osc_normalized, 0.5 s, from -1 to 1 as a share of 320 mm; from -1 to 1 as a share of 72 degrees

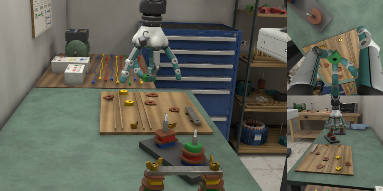R 560 54 188, 2 -1 -100, 30 -95 2, 29, tips 0 -22 146, 90 -29 145, 13 18 146, -14 19 146, -89 -29 145. Base. Camera 671 1071 451, -9 -95 -31, -100 9 4

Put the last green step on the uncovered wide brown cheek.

[-0.100, 0.350, -0.002, -0.002, -0.001, 0.126, 0.81, 0.000, 0.000, 0.000, 0.000, 0.000, 0.000, 0.000, 0.000, 0.000, 0.000, 0.000, 0.000, 0.000, 0.000, 0.000, 0.000, 0.000, 0.000]
